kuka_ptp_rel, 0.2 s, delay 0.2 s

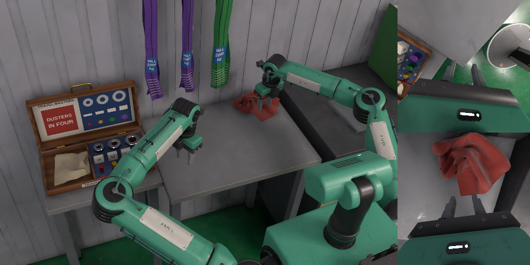R joints 107 24 -111 58 -72 81 19, 785 -226 76, 10 1 -99, 20 -98 1, 40. L joints 114 42 -100 99 109 -93 -10, 582 204 141, -1 0 -100, -91 -41 1, 39. Torso joints 462. Base. Camera -374 606 1282, 65 -30 -70, -40 -92 3

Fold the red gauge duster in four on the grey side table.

R: PTP_REL {A1 -0.09, A2 0.00, A3 -0.05, A4 -0.22, A5 -0.07, A6 -0.04, A7 0.07}
L: PTP_REL {A1 -0.07, A2 -0.12, A3 0.02, A4 -0.11, A5 -0.08, A6 -0.08, A7 -0.41}
